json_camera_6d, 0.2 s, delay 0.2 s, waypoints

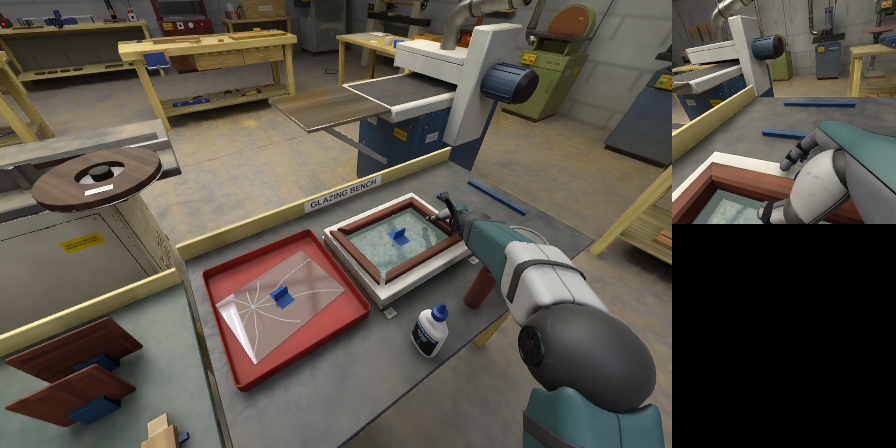R 313 -26 831, -44 8 90, 84 -31 44, 26, tips 15 19 124, 15 78 126, 6 44 74. Base. Head 59 43. Camera 622, 0 -73 -68
{"arm": {"position": [0.313, -0.026, 0.831], "rotation": [-0.316, -0.946, -0.067, 0.843, -0.313, 0.438], "gripper": 0.026, "thumb": [0.015, 0.019, 0.124], "index": [0.015, 0.078, 0.126], "middle": [0.006, 0.044, 0.074]}, "base": [0.000, 0.000, 0.000], "head": [1.024, 0.750]}

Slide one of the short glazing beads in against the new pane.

{"arm": {"position": [0.318, -0.046, 0.820], "rotation": [-0.391, -0.919, -0.049, 0.823, -0.372, 0.430], "gripper": 0.025, "thumb": [0.015, 0.019, 0.124], "index": [0.015, 0.075, 0.125], "middle": [0.006, 0.044, 0.073]}, "base": [0.000, 0.000, 0.001], "head": [1.024, 0.750]}
